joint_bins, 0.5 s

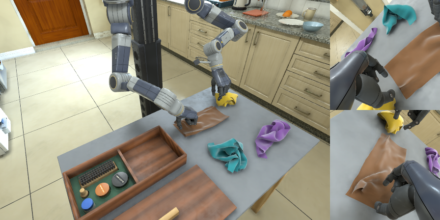R joints 33 32 -47 74 59 -87 -75, 474 -121 35, 0 0 -100, 4 100 0, 23, tips 15 20 124, 15 73 126, 6 44 74, -10 40 66, -21 39 60. L joints 51 58 -109 112 20 -69 65, 437 104 88, 0 0 -100, -98 17 0, 17, tips 15 -24 124, 15 -69 126, 7 -43 74, -10 -40 66, -21 -39 59. Torso joints 635. Base. Camera 954 -519 654, -65 39 -65, 53 85 -3

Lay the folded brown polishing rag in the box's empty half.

127 125 128 120 126 135 121 62 128 128 128 128 128 128 128 128 128 128 128 128 128 128 128 128 128 128 128 128 128 128 47 128 128 128 128 128 128 128 128 128 128 128 128 128 128 128 128 128 128 128
